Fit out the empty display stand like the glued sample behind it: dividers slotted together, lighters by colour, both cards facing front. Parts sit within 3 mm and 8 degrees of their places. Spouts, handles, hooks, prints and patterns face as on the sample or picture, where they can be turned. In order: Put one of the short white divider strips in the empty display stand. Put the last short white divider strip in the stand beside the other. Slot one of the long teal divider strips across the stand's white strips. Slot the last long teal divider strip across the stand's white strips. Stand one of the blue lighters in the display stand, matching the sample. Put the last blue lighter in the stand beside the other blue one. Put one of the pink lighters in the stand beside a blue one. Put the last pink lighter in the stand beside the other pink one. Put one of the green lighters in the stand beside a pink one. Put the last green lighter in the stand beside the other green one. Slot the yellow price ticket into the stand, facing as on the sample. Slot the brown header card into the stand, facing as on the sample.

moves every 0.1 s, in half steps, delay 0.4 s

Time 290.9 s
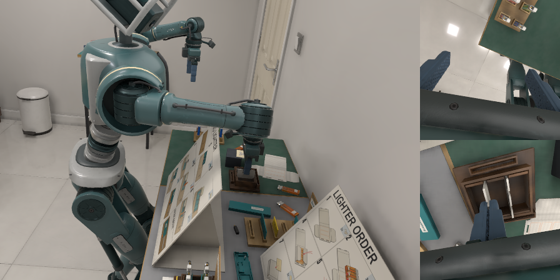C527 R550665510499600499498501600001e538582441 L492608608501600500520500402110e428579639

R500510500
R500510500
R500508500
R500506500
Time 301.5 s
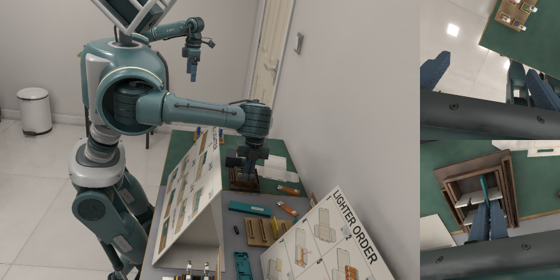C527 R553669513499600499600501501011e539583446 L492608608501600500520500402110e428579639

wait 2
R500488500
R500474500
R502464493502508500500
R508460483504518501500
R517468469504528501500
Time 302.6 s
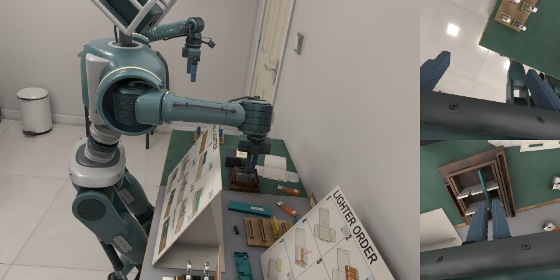C527 R555660509500600501599501488009e538578440 L492608608501600500520500402110e428579639

R527498444504536499540
R527498446503534497540
R527498446503534497540
R527498446503536497540
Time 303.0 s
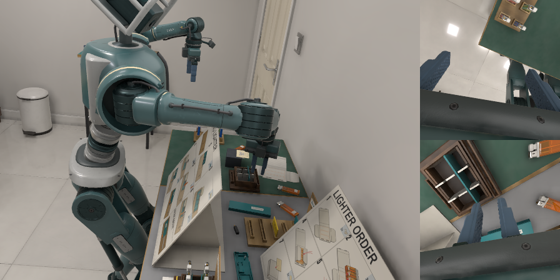C527 R561658497501600505593501462037e536577428 L492608608501600500520500402110e428579639

R529498445503534497535
R529498443503534497500
R527498444503534495500
R527496444503534495500
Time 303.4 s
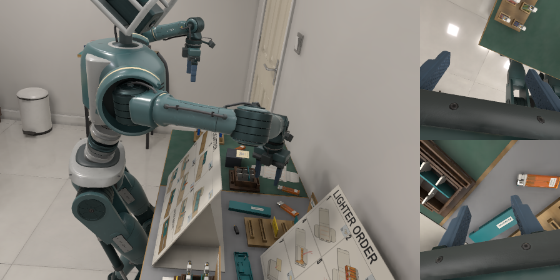C527 R567658486505600507579500439073e532576419 L492608608501600500520500402110e428579639

R527496446503536495500
R527498446503536495500
R527498444503534495500e483494475
R529498443501534496500
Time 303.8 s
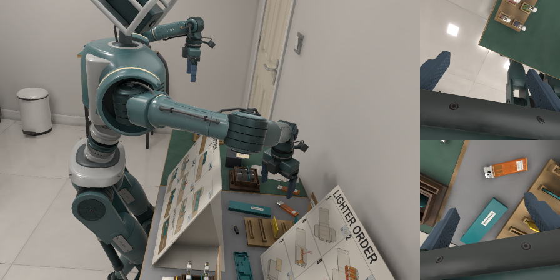C527 R573657475509599507563500422099e528577410 L492608608501600500520500402110e428579639

R529498443501534496500
R527502444501534496500
R526506446501534496500
R522512457501528496500
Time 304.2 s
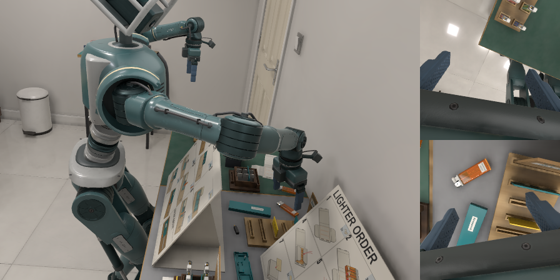C527 R580656461515599506536500407099e524576405 L492608608501600500520500402110e428579639

R517518469499522496500
R508518482500516498500
R502514493500510498500
hold
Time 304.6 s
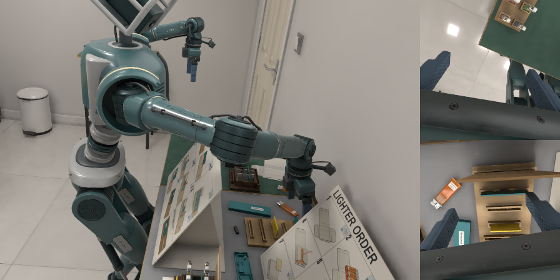C527 R585657451519598503515500401099e522577402 L492608608501600500520500402110e428579639

R500502502
hold
hold
R500508500
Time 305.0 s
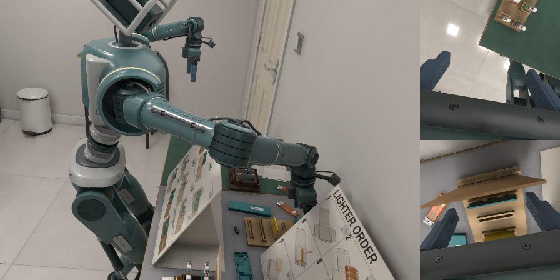C527 R587661447521598500504499400099e522579402 L492608608501600500520500402110e428579639

R500516498500500502500
R500526498
R500532500
R500526500
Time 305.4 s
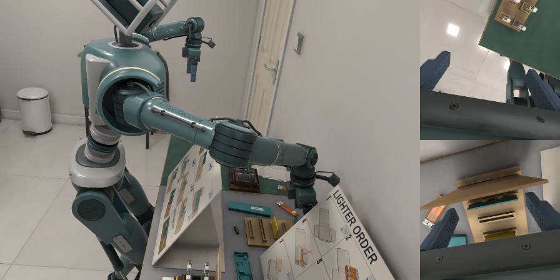C527 R587662447521598500504499400099e522579402 L492608608501600500520500402110e428579639

R500516500
R500508500
R500502500
hold
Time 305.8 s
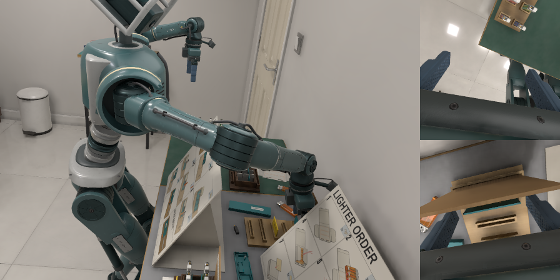C527 R587667447520598500504499400099e523581403 L492608608501600500520500402110e428579639

R500500500500500500482
hold
hold
hold
hold
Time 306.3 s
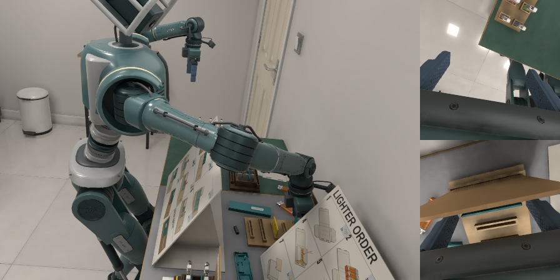C527 R587668447520598500504499400095e523582403 L492608608501600500520500402110e428579639

R500500500500500500495
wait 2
R500486500
R500470500
R499452504
R493440514e495470495
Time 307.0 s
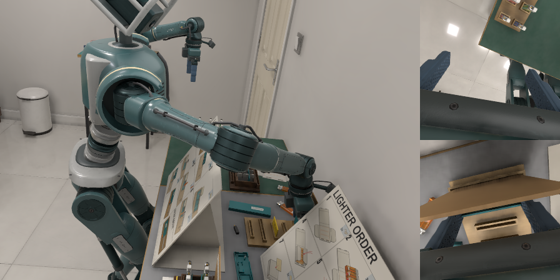C527 R587668447520598500504499400085e523582403 L492608608501600500520500402110e428579639

R479440538e498468500
R463452565e504474509
R453470582500502500500e514480521
R449482591e520484532
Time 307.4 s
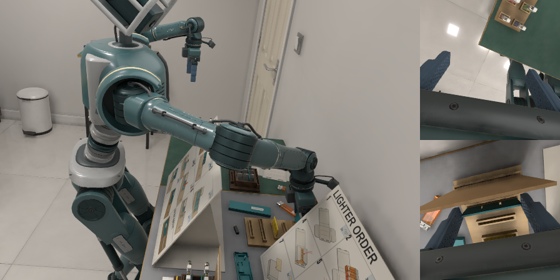C527 R587660448520598500504499400085e522578402 L492608608501600500520500402110e428579639

R446492594e524486539
R446496596
R447500594
R447502592
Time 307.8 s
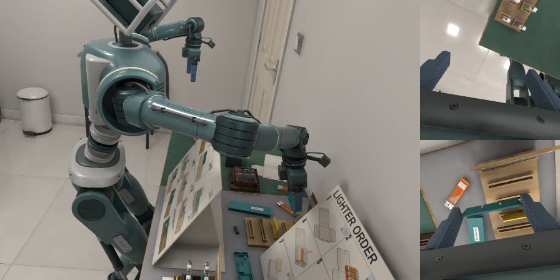C527 R577651465521598500503499400085e525573406 L492608608501600500520500402110e428579639

R446500594
R446498594502502500500e526496572
R446500594e524494577
R450504587e520500578
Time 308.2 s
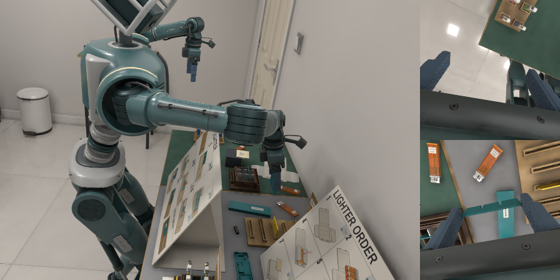C527 R565650486521598500503499400085e531571418 L492608608501600500520500402110e428579639

R458516570e514508573
R470526553
R485528529
R494522510500500500500
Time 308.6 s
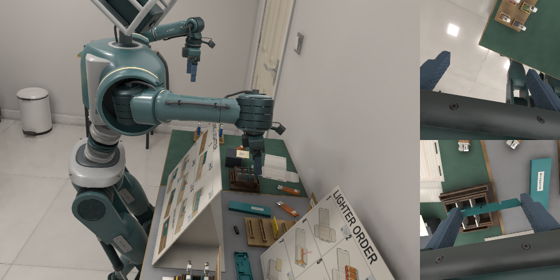C527 R554650503521598500502499400085e537571435 L492608608501600500520500402110e428579639

R500512500
hold
hold
R500502500
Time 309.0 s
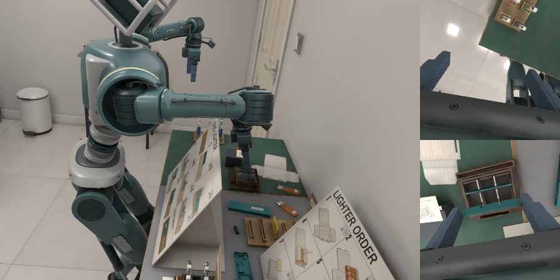C527 R548656513521598500502499400085e538574443 L492608608501600500520500402110e428580639

R500504500
R500508502
R500510502
R500510500
R500510500
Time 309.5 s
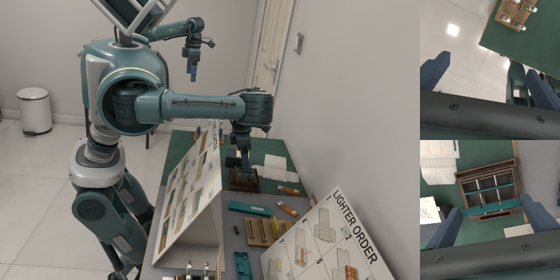C527 R548657513521598500502499400085e538574443 L492608608501600500520500402110e428580639

R500510500
R500510500
R500512500
R500512500
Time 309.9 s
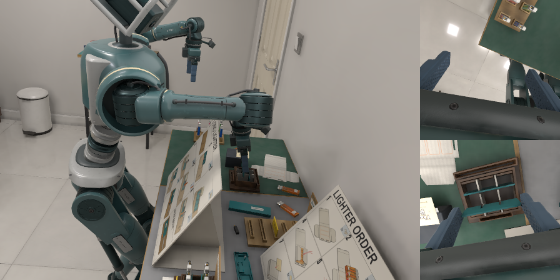C527 R548659513521598500502499400085e538576444 L492608608501600500520500402110e428580639

R500512500
R500514500
R500514500
R500512500
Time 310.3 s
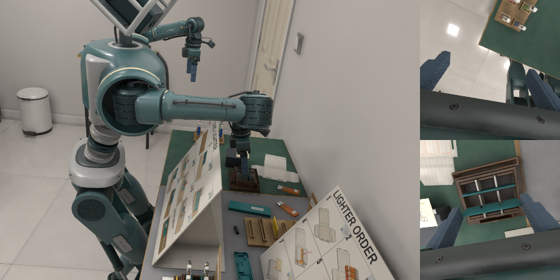C527 R548661513521598500502499400085e538577444 L492608608501600500520500402110e428580639

R500512500
R500512500
R500512498
R500514498
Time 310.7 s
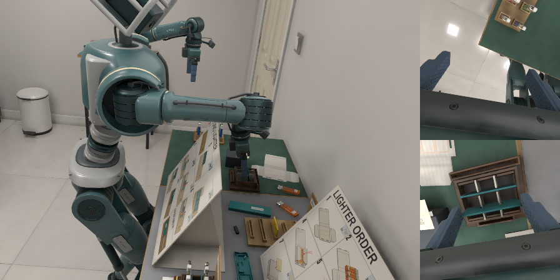C527 R548663513521598500502499400085e539578444 L492608608501600500520500402110e428580639

R500514500
R500514500
R502512500
hold
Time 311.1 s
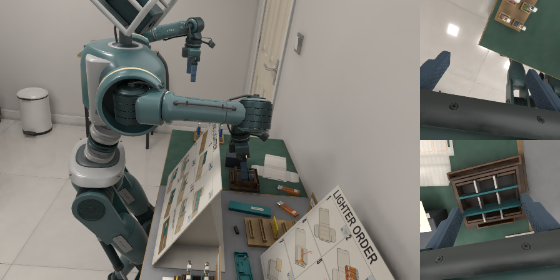C527 R548665513521598500502499400085e539580445 L492608608501600500520500402110e428580639

R500504500500500500511
hold
hold
R501502498
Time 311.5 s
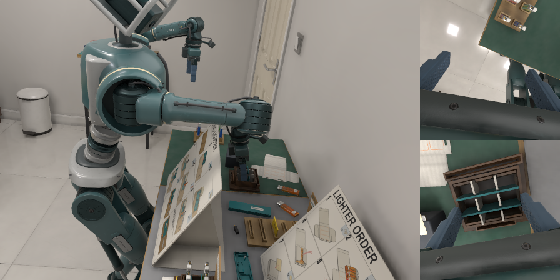C527 R548668513521598500502499400085e539581445 L492608608501600500520500402110e428580639

hold
hold
hold
R500490500
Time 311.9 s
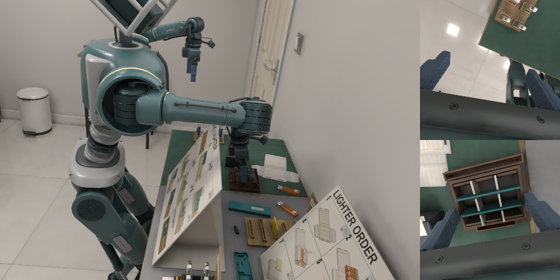C527 R548668513521598500502499400096e539581445 L492608608501600500520500402110e428580639

R500478500
R501464504500492502500
R500456508499482502500
R500450516499476504500
R500450525499470504460e498470507
R500450531499466504460
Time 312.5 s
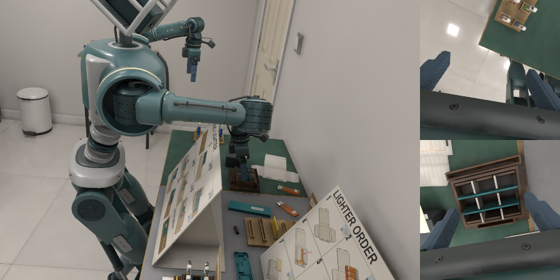C527 R548663513520598500505499400096e539579444 L492608608501600500520500402110e428580639

R500454533499466504460
R501456535499468504460
R500458533499468504460
R499464527499474504460
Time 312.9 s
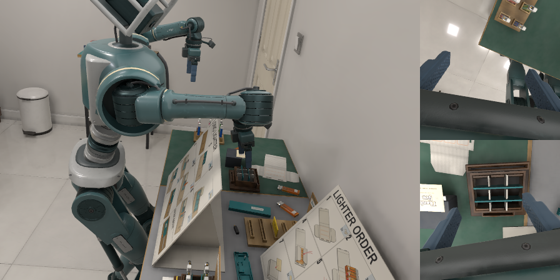C527 R548653518517599503526499404081e538573445 L492608608501600500520500402110e428580639

R500472523499480502500
R500482516499486502500
R501488510500490502500
hold
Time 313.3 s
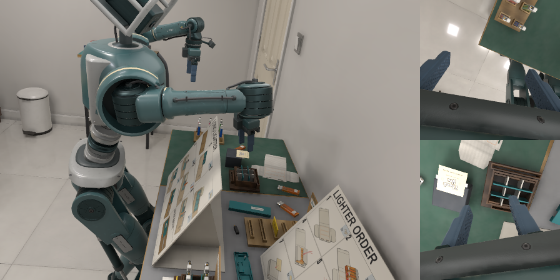C527 R548643526512599506549499413041e538570449 L492608608501600500520500402110e428580639

hold
hold
hold
R500500500
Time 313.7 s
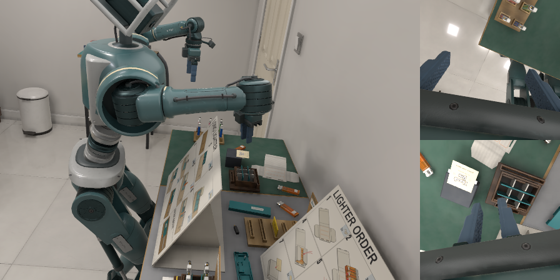C527 R549640528511599507555500416023e538569450 L492608608501600500520500402110e428580639

B499504504
B499511510
B498518516
B497525522
B496529526
B496531527
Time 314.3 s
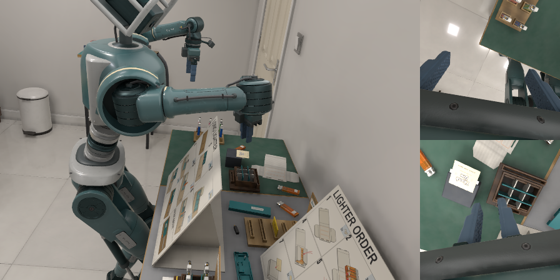C527 R547640533510599507556500417023e538569454 L489608611501600500522500402110e425580640

B496531528
B497529526
B497525523
B498520518
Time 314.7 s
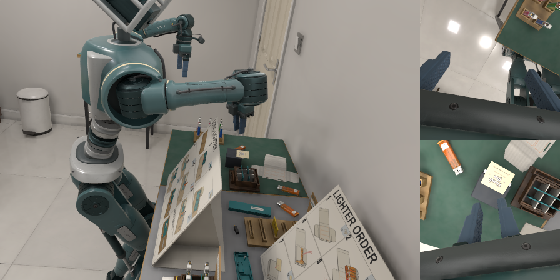C527 R541640551510599508562500421023e537569473 L477608626501600500529500404110e411580651

B499513512
hold
hold
hold
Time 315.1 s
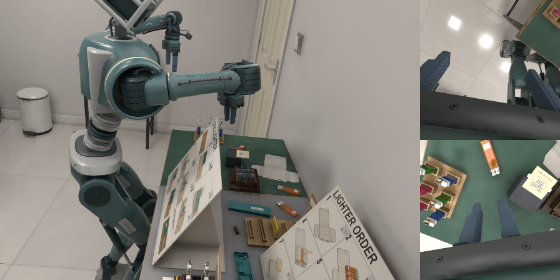C527 R533640571509599508568500426023e535569491 L464608640501600500536500407110e396580659

hold
hold
hold
hold
